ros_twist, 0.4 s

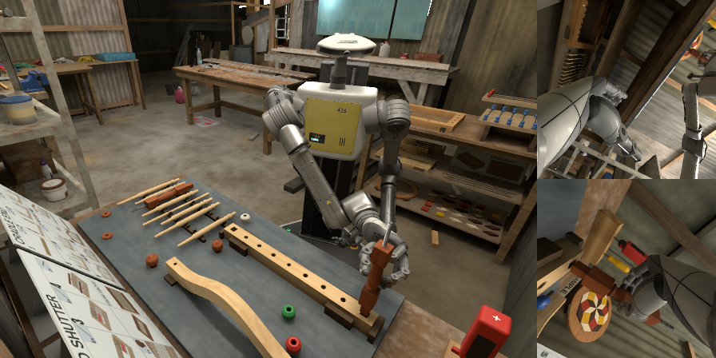R 783 230 925, 97 -23 0, 23 97 -1, 21, tips 16 32 134, 26 69 135, 7 69 135, -12 47 60. L 260 139 634, 32 -56 77, -84 22 50, 104, tips 9 10 133, 25 -112 135, 6 -113 135, -11 -113 131. Base. Camera 1268 165 1395, -82 -30 -49, -36 93 2

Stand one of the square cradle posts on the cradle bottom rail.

right_twist: {linear: {x: 0.002, y: -0.002, z: -0.007}, angular: {x: 0.03, y: 0.01, z: 0.07}}
right_gripper: {position: 0.006}
right_thumb: {thumb_x: 0.003, thumb_y: 0.000, thumb_z: 0.001}
right_index: {index_x: 0.000, index_y: 0.000, index_z: 0.000}
right_middle: {middle_x: 0.000, middle_y: 0.000, middle_z: 0.000}
right_ring: {ring_x: 0.000, ring_y: 0.000, ring_z: 0.000}
left_twist: {linear: {x: 0.000, y: 0.000, z: 0.000}, angular: {x: 0.00, y: 0.00, z: 0.00}}
left_gripper: {position: 0.104}
left_thumb: {thumb_x: 0.000, thumb_y: 0.000, thumb_z: 0.000}
left_index: {index_x: 0.000, index_y: 0.000, index_z: 0.000}
left_middle: {middle_x: 0.000, middle_y: 0.000, middle_z: 0.000}
left_ring: {ring_x: 0.000, ring_y: 0.000, ring_z: 0.000}
cmd_vel: {linear: {x: 0.000, y: 0.000}, angular: {z: 0.000}}
